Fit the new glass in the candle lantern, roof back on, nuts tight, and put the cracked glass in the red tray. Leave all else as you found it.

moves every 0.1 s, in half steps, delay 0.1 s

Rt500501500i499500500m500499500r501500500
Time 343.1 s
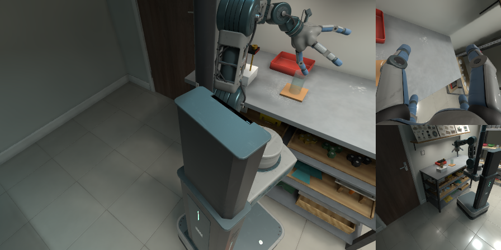C546 R627609443582557493501486401160t500407658i593500658m500593658r407500658e530555400

R481498517506496513500t500512500i488500500m500488500r512500500
R452494547517490533500
R432490566523486546500t500511499i489500499m500489499r511500499
R427490573524484551500t500510499i490500499m500490499r510500499
R427492575526482553500t500511500i489500500m500489500r511500500
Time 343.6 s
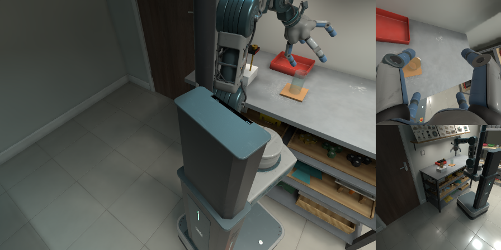C546 R616608453566574506510499401142t500420657i581500658m500581658r419500658e529554398

R427492573526482553500t500513500i488500500m500488500r512500500
R430492567524484551500t500513500i488500500m500488500r512500500
R435494562523484546500t500512500i488500500m500488500r512500500
R439494559521484544500t500512500i488500500m500488500r512500500
R442496555521486544500t500512500i488500500m500488500r512500500e553502513
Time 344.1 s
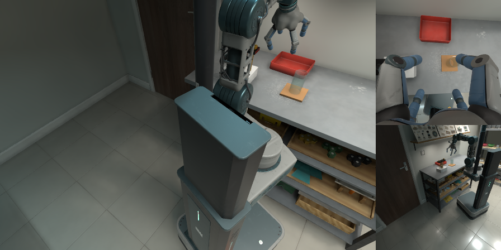C546 R597607472528591530519526405106t500439657i564500658m500564658r436500658e532554397

R444498553521486544500t500512500i488500500m500488500r512500500e570502520
R442502555510488536500t500512500i488500500m500488500r512500500e566500527
R433502562496490522500t500512500i488500500m500488500r512500500
R435502560488492510500t500512500i488500500m500488500r512500500
R452504547487494504500t500512500i488500500m500488500r512500500
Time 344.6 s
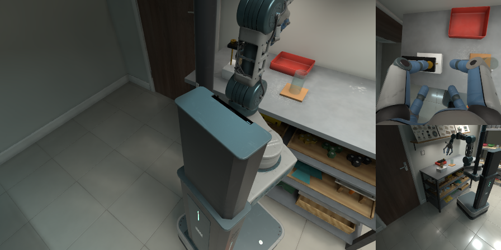C546 R580606487500593537519536409070t500457657i547500658m500547658r453500658e545554403

R468504533490496500500t500511500i487500500m500487500r513500500
R470502532490496500500t500505500i488500500m500488500r512500500e527502523
R468502531490498500500t500504500i494500500m500494500r506500500e548500516
R475502530490498500500i498500499m500498499r502500499e558500516
R471502528490498500500t500508498i491500497m500491497r509500497e561502522
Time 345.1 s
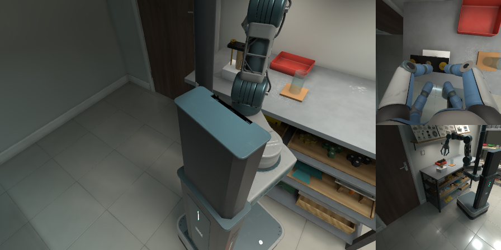C546 R571607496499596526521526406043t500469658i532500658m500532658r468500658e552554411

R467500529490496498500t500501499i497500499m500497499r503500499e557504532
R466502531490496498500t500505498i491500497m500491497r509500497e548508543
R457502541486496500500t500497501i502500501m500502501r498500501e536520575
R440504555480494499500e504538608
R437506560478494498500i504500502m500504502r496500502e466548618
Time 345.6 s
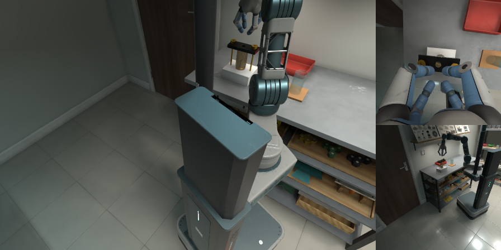C546 R562607505499599514524514404034t500473656i526500656m500526656r474500656e565557422

R438508556480494499500e442558614
R448504544484496499500e442564604
R471504526490498498500e465546565
hold
hold
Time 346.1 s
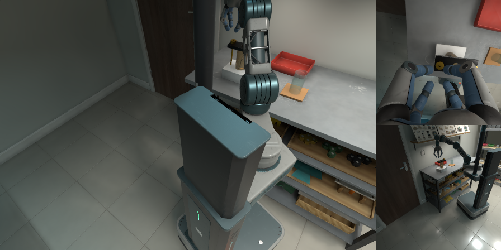C546 R550608516500600500527499404039t500471657i529500657m500529657r471500657e555571449

hold
R498500502
hold
R502502500500502500500i499500500m500499500r501500500
R504518503500512500500t500504499i494500498m500494498r506500498
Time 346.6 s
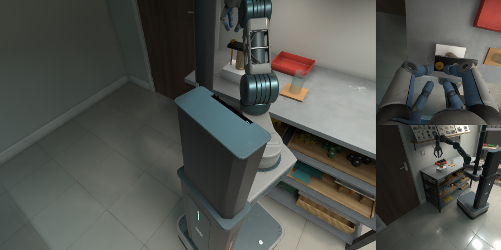C546 R550608515500600500527500404039t500471657i529500657m500529657r471500657e554571449

R506534503500524500500t500501500i499500500m500499500r501500500e488486486
R508540503500530500500t500505499i493500498m500493498r507500498e466490484
R502544500500524500500t500499501i502500501m500502501r498500501e460494485
R500548500500514500500e472496485
R504544499e486496487
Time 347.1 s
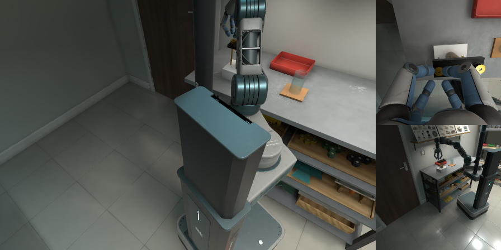C546 R551618516500600499508499400032t500474657i525500656m500525656r475500656e549569446

R504538501t500499500e489500492
R500526500e488502496
Re492500497
R500502498
hold
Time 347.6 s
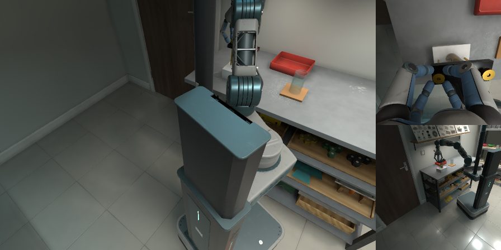C546 R552625516500600499507499400036t500472657i528500657m500528657r472500657e546569445

hold
Rt500507500i493500500m500493500r507500500
Rt500502499i497500499m500497499r503500499
Rt500507497i489500496m500489496r511500496
Rt500505500i495500500m500500501r505500500
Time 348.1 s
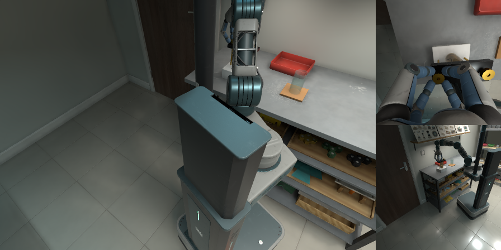C546 R552625516500600499507500400029t500476657i524500657m500524657r476500657e546569445

Rt500502501i498500501m500501501r498500501
Rt500498501i499500500m500498500r501500500
Rt500504497i490500494m500487494r511500494
Rt500508495i485500492m500483492r516500492
R500500500502490500500t500506497i488500494m500487494r513500494
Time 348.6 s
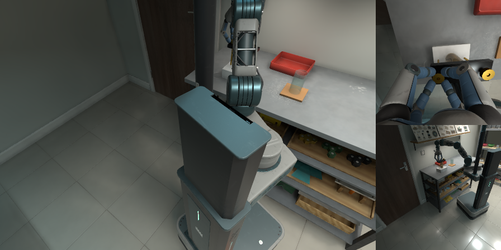C546 R552625516500600499507499400025t500479656i521500656m500523657r478500656e546569445

R500498500502448500500t500506497i487500493m500485493r514500493e502500500
R500498502500404500500t500507496i484500492m500483491r517500492e504502501
R500498502500384500500t500509496i482500491m500480490r519500491
R500498502500380500500t500510495i481500490m500479489r520500489
R500500502502378500500t500509496e518496499
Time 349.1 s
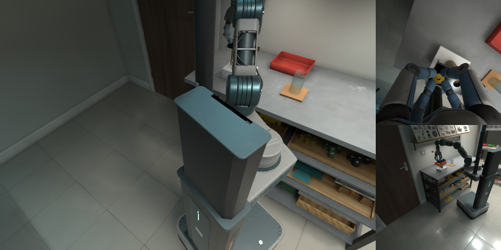C546 R551625516500600499568499426022t500481655i520500656m500521656r479500656e547569445

R500500502502378500500r520500489
R500500500502380500500
R500500502500380500500
R500500502500380502500
R500500502500380502500
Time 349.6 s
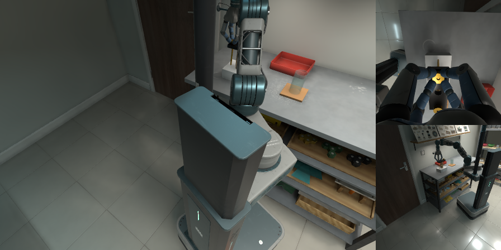C546 R551625516501600500596499527021t500481655i519500655m500521656r479500656e552570447

R500500500502380502500
R500500500502380502500
R500500500500380502500
R500500502500380500500
R500500502500380500500
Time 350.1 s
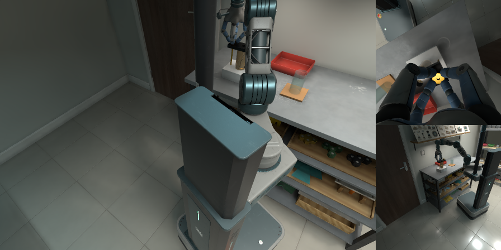C546 R551625516500600500521500598021t500480655i519500655m500521656r479500656e558569447

R500500500500380502500
R500498500500380502500
R500498502500380500500
R500498502500380500500
R500498502500380500500e494498497
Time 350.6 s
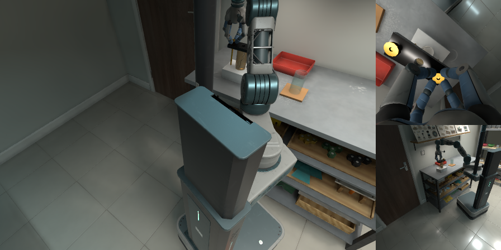C546 R552625516500600500422500563021t500480655i520500656m500521656r480500656e559568447

R500498502500380500500
R500498502500382500500e496500497
R500498502500380500500e494500499
R500498502500380500500e496502499
R500498502500380500500e498502500
